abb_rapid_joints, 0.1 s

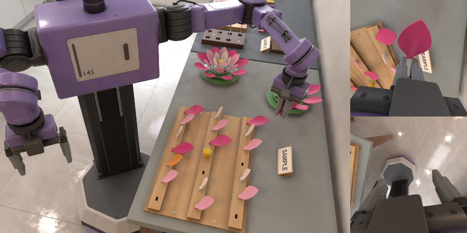R joints 152 47 40 119 -28 -91 76, 421 -212 234, 0 0 -100, 0 -100 0, 94. L joints 107 101 77 113 -52 -114 170, 384 488 135, 3 -3 -100, 86 50 1, 11. Torso joints 700. Base. Camera 956 -93 840, -66 25 -70, 35 94 1
T_ROB_R: MoveAbsJ [152.1,47.3,40.2,118.9,-28.1,-91.2,76.4], vmax, fine, tool0;
T_ROB_R: g_MoveTo 94.0;
T_ROB_L: MoveAbsJ [107.0,100.8,77.3,112.9,-52.5,-114.0,170.1], vmax, fine, tool0;
T_ROB_L: g_MoveTo 11.1;
Set_torso [699.6];
Set_base [0.0,0.0,0.0];

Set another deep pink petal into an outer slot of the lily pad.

T_ROB_R: MoveAbsJ [152.1,47.4,40.2,118.9,-28.2,-91.2,76.5], vmax, fine, tool0;
T_ROB_L: MoveAbsJ [93.0,107.9,89.8,113.3,-52.1,-112.1,173.7], vmax, fine, tool0;
T_ROB_L: g_MoveTo 7.0;
